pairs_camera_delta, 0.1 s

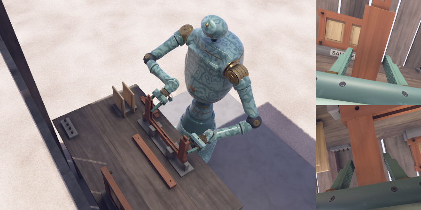R -54 13 1801, -72 69 5, 57 63 -52, 63. L 157 251 1612, -80 26 -54, -56 -64 53, 63. Base. Camera 2388, 4 -66 -75

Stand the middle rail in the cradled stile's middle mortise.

R: position x=+15 y=-13 z=-1 rotation rx=+0.0 ry=+0.1 rz=+0.0 | L: position x=+17 y=-5 z=+11 | base forward=+0 left=+0 turn_left=+0.0
